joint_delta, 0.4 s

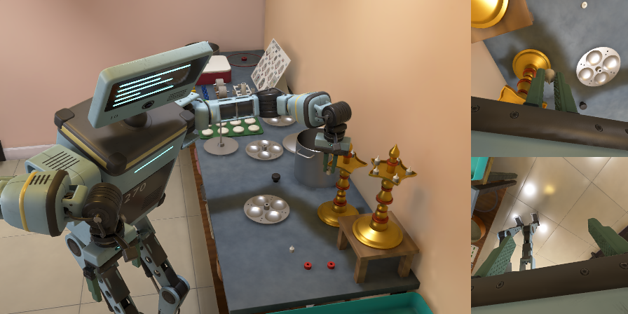R joints 16 122 21 118 123 -85 35, 373 -374 382, 0 0 -100, 0 -100 0, 110. L joints 112 57 -74 80 -93 104 -53, 547 430 290, 0 -1 -100, -97 -26 0, 16. Torso joints 437. Base. Camera 994 -837 1169, -46 71 -54, 84 55 0

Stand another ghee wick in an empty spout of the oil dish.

L555439493258446522314499 B500500500
